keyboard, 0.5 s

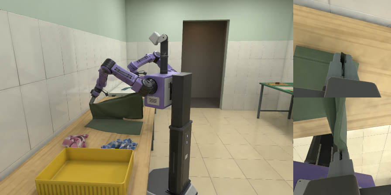R -61 329 1594, 27 96 -1, 3 0 100, 3. L -494 441 1613, -50 87 1, 3 0 100, 8. Base. Camera 616, 0 24 97, 100 1 0

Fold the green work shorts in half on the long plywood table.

R> d11 r1 w19 e5 z2 L> d15 w54 e5 x2 B 0 0 5.1
